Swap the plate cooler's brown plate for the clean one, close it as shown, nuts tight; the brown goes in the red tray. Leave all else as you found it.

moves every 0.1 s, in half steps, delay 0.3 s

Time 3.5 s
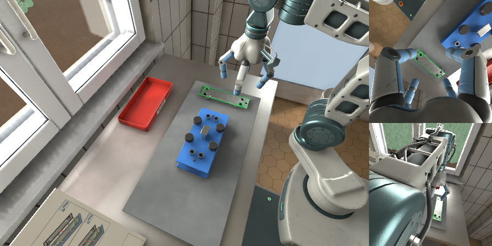C554 R544615374500600500413500549094t500445658i559500658m500559658r441500658e606560338

R466504443500608500500t500513500i487500500m500487500r513500500e480502481
R466504443500608500500t500513500i487500500m500487500r513500500e469504462
R469506446500608500500t500506500i487500500m500487500r513500500e459506436
R468508444500606500500t500503499i492500499m500495499r508500499e456506416
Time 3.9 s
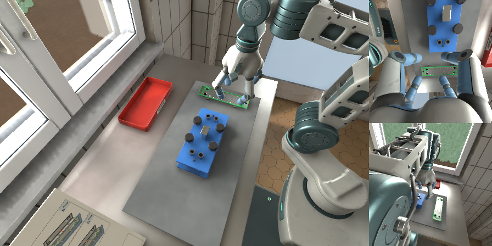C554 R537617363500600500477500597065t500461658i545500658m500544658r455500658e603561334

R471510450500594500500t500509497i487500496m500487496r513500496e463504420
R476510461500578500500t500503500i496500500m500495500r504500500e473502441
R484506473500556500500t500508497i486500495m500485495r514500495e485500466
R491502483500536500500t500497501i501500501m500501501r498500501e493500482
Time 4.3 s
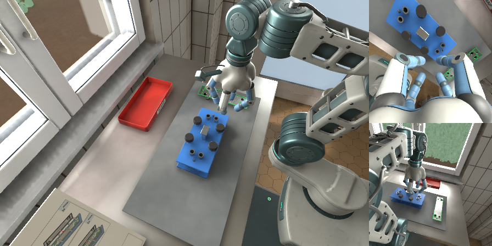C554 R530618351500600500554500584043t500470657i531500657m500532657r469500657e595562321

R497500492500516500500
Rt500496502i506500503r494500503
R500498500500500500500
Rm500501501
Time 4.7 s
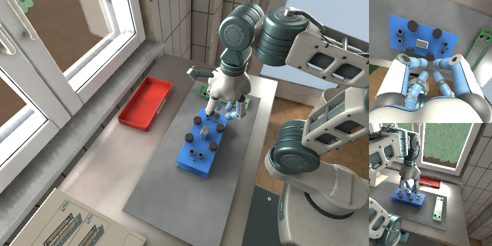C554 R527619345500600500581500559029t500475656i523500655m500523655r477500655e591562313

R500500500
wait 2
R501512501
R501526501
R503538500
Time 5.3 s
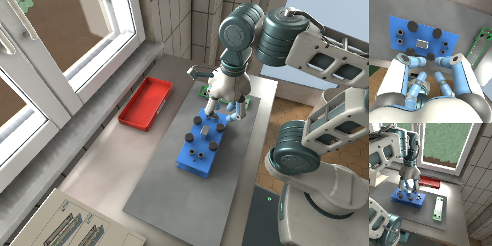C554 R527619345500600500581500559036t500473657i527500658m500527658r472500658e590562312

R503544500
R503540500
R503532500
hold
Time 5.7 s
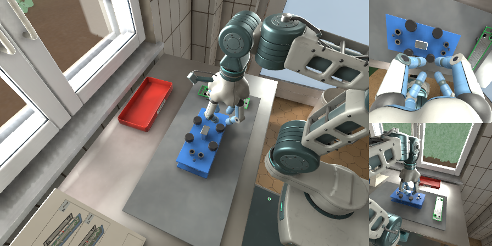C554 R527624345500600500581500559036t500473657i527500658m500527658r472500658e591562312

R500504500
hold
hold
hold
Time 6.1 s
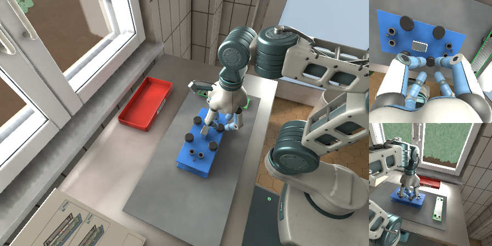C554 R528631345500600500581500559036t500473657i527500658m500527658r472500658e591562311

R500510500
R500522500
R500528500
R500530500
R500526500
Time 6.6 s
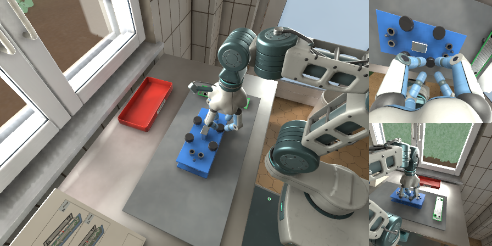C554 R527633345500600500581500559036t500473657i527500658m500527658r472500658e591562311

R500520500t500505500i494500500m500495500r506500500
R501514501
Rt500505500i494500500m500495500r506500500
R500502500i499500500m500495500r506500500
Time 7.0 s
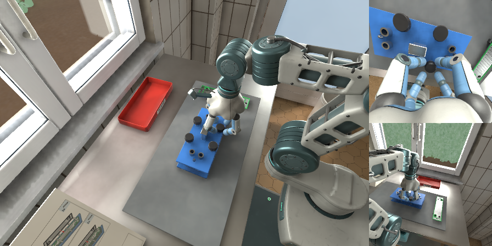C554 R527639345500600500581500559034t500474657i526500658m500526658r474500658e590562312

Rt500501499i498500499m500499499r502500499
Rt500511494i481500490m500483491r518500490
Rt500522487i465500478m500467479r533500478
Rt500525485i462500474m500463475r537500474
R500500500500496500500t500524486i462500474r537500474
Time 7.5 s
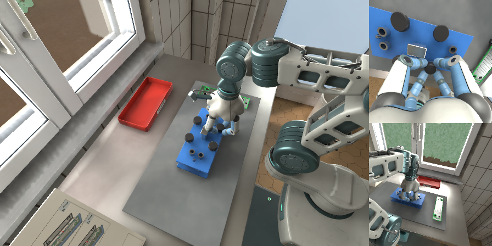C554 R528640345500600500581500559027t500477657i523500658m500523658r478500658e590562312

R500500500500478500500t500526484i459500470m500461471r540500470
R500498500500454500500t500527484i458500469m500460470r541500469
R500498500499428501500
R500500500499414501500
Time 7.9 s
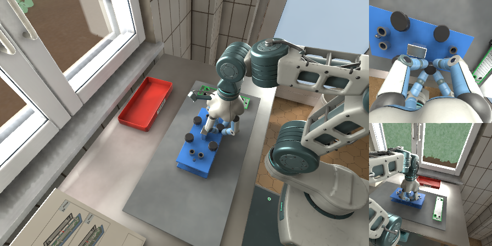C554 R527640345500600500579500561023t500479656i521500657m500521657r479500657e590562312

R500500500500420500500
R500498500500436500500e510500524
R500500500500460500500
R500500500500482500500t500521489i467500479m500468480r533500479
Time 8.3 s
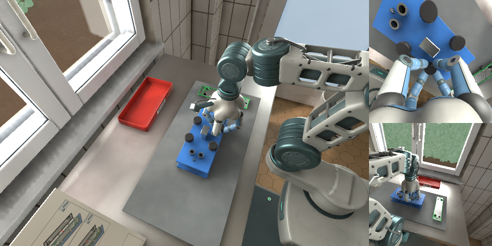C554 R528640345500600500532500595022t500479656i521500657m500521657r479500657e592562316

Rt500507497i488500495m500488495r512500495
R500498500499502501500t500499500i501500500m500501500r499500500
R500500500499504501500t500497500i503500500m500503500r497500500
R500500500t500496499i504500499m500504499r496500499
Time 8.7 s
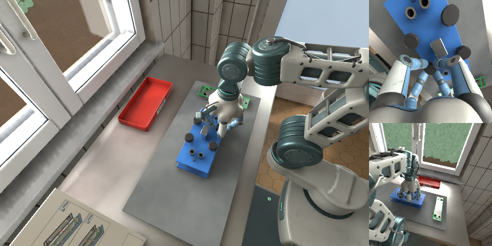C554 R527640345500600501514499599023t500479656i521500657m500521657r479500657e593562318

hold
R500498500t500499500i502500500
R500486500500502500500t500499501i503500500m500502500r497500500
R500472500500508500500t500502502i497500501m500498501r503500501
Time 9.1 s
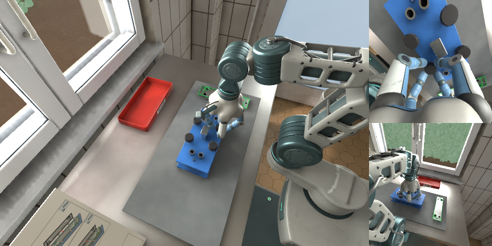C554 R527640345500600500515500599031t500475656i525500657m500525657r475500657e593562318

R500466500500530500500t500507501
R500470500500556500500t500503501m500497501
R500482500499582499500t500505500i495500500m500496500r505500500
R500494500499598499500i495500500m500495500
